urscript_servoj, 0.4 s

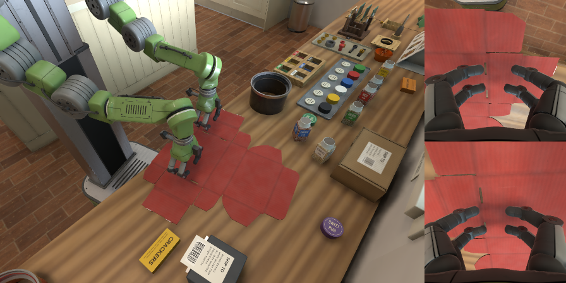R joints -15 2 42 52 40 -119 -33, 522 -85 32, 0 -1 -100, 4 100 -1, 41, tips 19 -33 134, 18 24 131, -18 24 131, -18 -24 131. L joints -8 -16 66 43 39 -114 -46, 490 131 38, 0 -3 -100, 3 100 -3, 43, tips 18 33 134, 18 -26 131, -18 -25 131, -18 24 131. Torso joints 734. Base. Camera 813 -455 727, -29 57 -77, 89 46 0
servoj([-0.2550, 0.0331, 0.7400, 0.9075, 0.6957, -2.0781, -0.5753]) # right
rq_move(172) # right
set_thumb([0.019, -0.033, 0.134]) # right
set_index([0.018, 0.024, 0.131]) # right
set_middle([-0.018, 0.024, 0.131]) # right
set_ring([-0.018, -0.024, 0.131]) # right
servoj([-0.1454, -0.2814, 1.1592, 0.7515, 0.6823, -1.9872, -0.8029]) # left
rq_move(169) # left
set_thumb([0.018, 0.033, 0.134]) # left
set_index([0.018, -0.026, 0.131]) # left
set_middle([-0.018, -0.025, 0.131]) # left
set_ring([-0.018, 0.024, 0.131]) # left
set_torso([0.734])
set_base([0.000, 0.000, 0.0000])

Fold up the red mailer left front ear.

servoj([-0.2715, 0.0492, 0.7298, 0.8935, 0.6902, -2.0676, -0.5733]) # right
rq_move(187) # right
set_thumb([0.019, -0.032, 0.134]) # right
set_index([0.018, 0.020, 0.129]) # right
set_middle([-0.018, 0.020, 0.130]) # right
set_ring([-0.018, -0.020, 0.130]) # right
servoj([-0.1268, -0.3500, 1.1914, 0.7953, 0.6935, -1.9942, -0.8174]) # left
rq_move(193) # left
set_thumb([0.018, 0.025, 0.129]) # left
set_index([0.018, -0.016, 0.128]) # left
set_middle([-0.018, -0.016, 0.128]) # left
set_ring([-0.018, 0.016, 0.128]) # left
set_base([0.000, 0.000, -0.0001])
